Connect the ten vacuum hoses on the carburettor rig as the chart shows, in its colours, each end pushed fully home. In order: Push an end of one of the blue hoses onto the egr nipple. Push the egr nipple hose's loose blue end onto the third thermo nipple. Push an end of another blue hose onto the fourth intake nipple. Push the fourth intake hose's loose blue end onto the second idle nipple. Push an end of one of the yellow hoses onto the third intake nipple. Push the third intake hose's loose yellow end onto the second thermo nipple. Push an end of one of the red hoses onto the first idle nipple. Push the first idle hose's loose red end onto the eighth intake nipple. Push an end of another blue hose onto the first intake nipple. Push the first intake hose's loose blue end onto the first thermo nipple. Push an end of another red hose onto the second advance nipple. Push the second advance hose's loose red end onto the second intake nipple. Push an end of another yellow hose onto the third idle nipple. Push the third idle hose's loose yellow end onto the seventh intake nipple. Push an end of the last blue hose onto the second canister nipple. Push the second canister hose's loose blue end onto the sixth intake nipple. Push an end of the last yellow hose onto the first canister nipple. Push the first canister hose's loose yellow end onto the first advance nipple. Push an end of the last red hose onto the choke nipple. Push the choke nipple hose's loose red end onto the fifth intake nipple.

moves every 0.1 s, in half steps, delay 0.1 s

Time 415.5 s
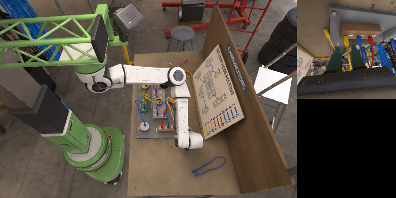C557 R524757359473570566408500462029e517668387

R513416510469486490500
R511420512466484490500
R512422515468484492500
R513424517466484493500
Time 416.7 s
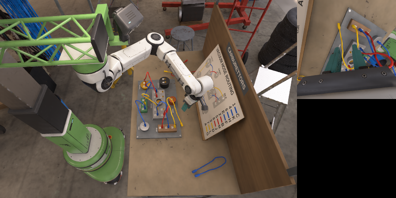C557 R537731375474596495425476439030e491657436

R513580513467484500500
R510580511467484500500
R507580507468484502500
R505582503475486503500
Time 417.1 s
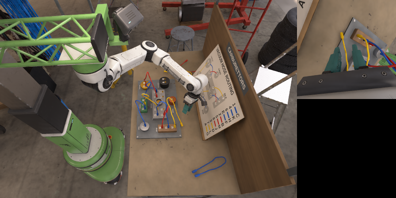C557 R540748378476592468433461437030e482673439

R499574494485492502500
R492560486
R494538487
hold
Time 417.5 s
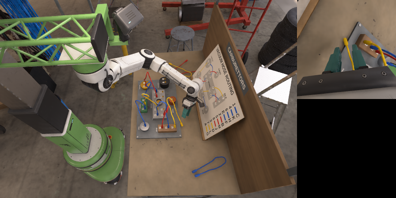C557 R540763377477586455437452439030e479684436

hold
R500498500
hold
R498506496503498499500
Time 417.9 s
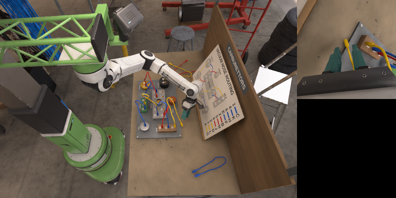C557 R539765377477587455437452439030e479685435

R491526485509496501500e501514491
R484546476515492502500e505522484
R484552473515494502500e507522481
R486546477511496502500e505520480
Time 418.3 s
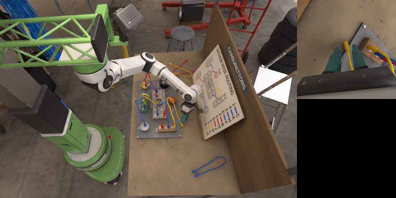C557 R537772373478589461440456433030e479687433

R491538485506498501500
R494528491
hold
hold
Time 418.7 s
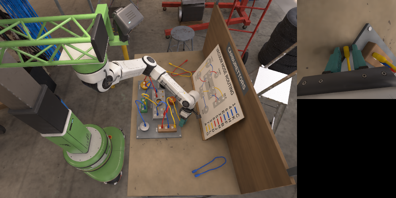C557 R535780370477591464441458431030e480691430

R500498500501500498470
R500500500
hold
hold
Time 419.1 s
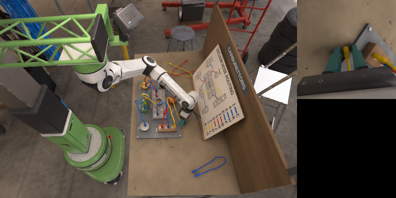C557 R535780370478591465441459431029e480691430

hold
hold
hold
hold
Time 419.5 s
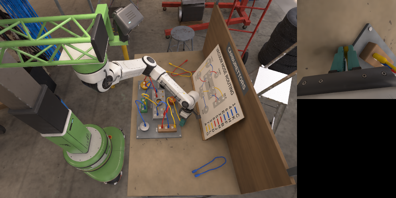C557 R535780370478591465441459431012e480691430

R500498500
R500480500
R499454502
R498436515505494508500
R492434532511488516500
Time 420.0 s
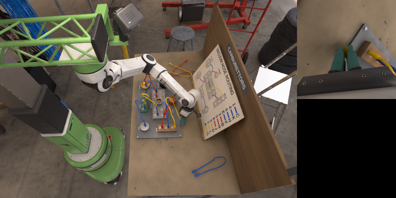C557 R535772371477591466443459429012e480687433

R488442542517484522500
R487456544519482526500
R487466544522480525500
R484470544524480526500
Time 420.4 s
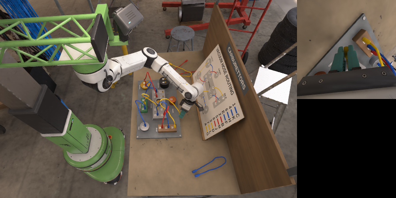C557 R533763379467590473458460419012e482680435

R480472544525480525500
R478474543525482525500
R472474541526482523500e507478504
R466476540527482521500
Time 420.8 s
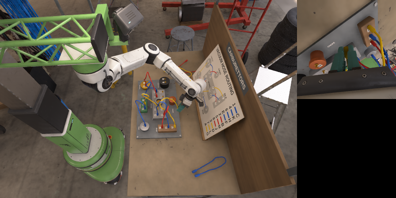C557 R529757389454587483477470408012e486673436

R459480536527482521500
R455484531528482522500
R446490526528482522500
R436494519528484520500
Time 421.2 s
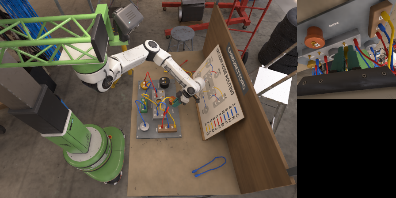C557 R520753396443582494493487401012e486669438

R433510510522488514500
R436528500512494507500
R455542496
R480546497e489532495
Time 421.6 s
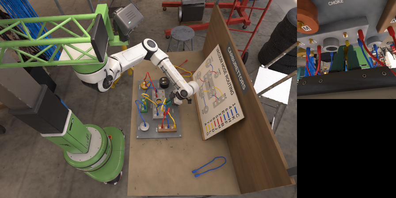C557 R507757398436577499501500400012e483668440

R497534498
hold
R500502500
hold
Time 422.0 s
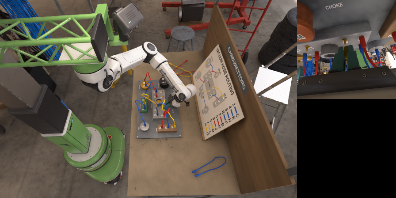C557 R505762397436577499501500400012e482673439

hold
R500504500
R502510501499500502500
R500514500
R500514500
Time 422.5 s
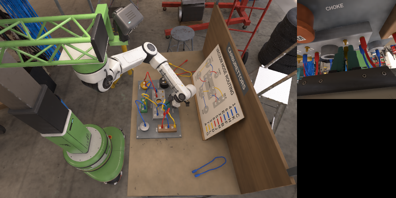C557 R506764398435576499501500400012e482674438

R500514500
R501514498
R501518498
R501522498501500498500
